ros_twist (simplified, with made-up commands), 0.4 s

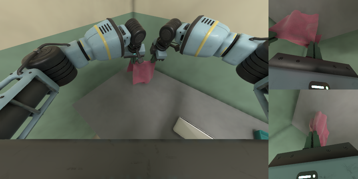R 656 -117 237, 36 17 -92, -92 -12 -38, 4. L 640 7 240, 39 5 -92, -13 99 0, 2. Base. Head 0 52. Camera 155 0 572, 62 0 -78, 0 -100 0

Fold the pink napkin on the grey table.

right_twist: {linear: {x: -0.214, y: 0.020, z: -0.017}, angular: {x: 0.02, y: 0.09, z: -0.10}}
right_gripper: {position: 0.005}
left_twist: {linear: {x: -0.201, y: 0.022, z: -0.018}, angular: {x: 0.00, y: 0.09, z: -0.12}}
left_gripper: {position: 0.005}
cmd_vel: {linear: {x: 0.000, y: 0.000}, angular: {z: 0.000}}
head: {pan: 0.00, tilt: 0.00}
